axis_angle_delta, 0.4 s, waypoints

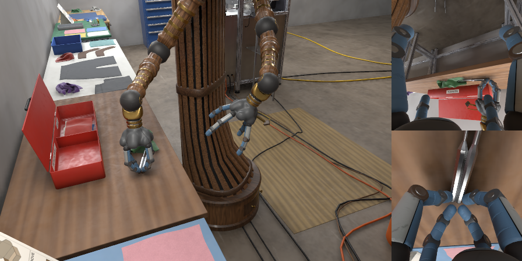R -2 -790 874, 13 -16 -98, 98 -11 15, 20, tips 0 -24 176, 22 6 176, 0 16 172, -14 0 172. L 244 -494 943, -53 -20 -82, 79 -46 -40, 195, tips 0 109 179, 110 0 179, 0 -110 179, -110 0 179. Base. Camera 654 -1505 1599, -42 75 -51, 88 47 -3

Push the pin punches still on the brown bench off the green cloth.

right position: 2.5 -2.0 -0.1; rotation: -0.01 -0.01 1.00 1.8; gripper: 0.5; thumb: 0.0 0.5 -0.2; index: -0.9 -0.6 -0.5; middle: 0.0 0.0 0.0; ring: 0.0 0.0 0.0
left position: 0.0 0.0 0.0; thumb: 0.0 0.0 0.0; index: 0.0 0.0 0.0; middle: 0.0 0.0 0.0; ring: 0.0 0.0 0.0
base: 0.0 0.0 0.0
